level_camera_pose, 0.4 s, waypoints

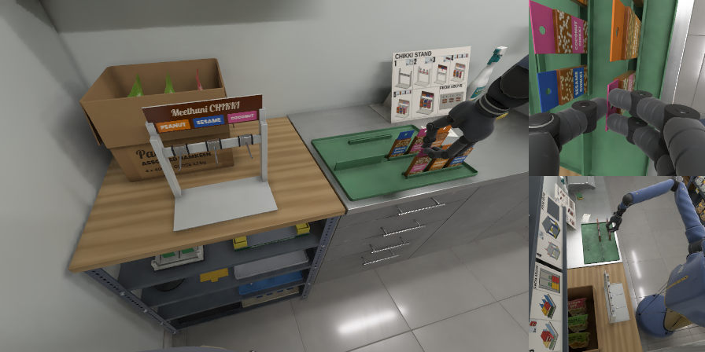R 526 427 554, -8 94 32, 23 33 -92, 0, tips 0 -21 177, 15 0 172, -15 -1 172. Base. Camera 553, 0 70 72, 100 1 0
R632607388492594532523533408000t500500500i500500500m500500500 B500500500

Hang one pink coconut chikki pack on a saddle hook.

R632600388492594532523533408001t500506498i500499499m500498499
